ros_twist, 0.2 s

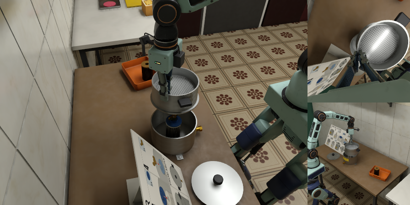R 516 -98 246, 0 0 -100, -71 -71 0, 3. Camera 701 436 761, -19 -69 -70, -96 29 -3

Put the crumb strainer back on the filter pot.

twist: {linear: {x: 0.073, y: 0.180, z: -0.095}, angular: {x: 0.00, y: 0.00, z: 0.00}}
gripper: {position: 0.000}
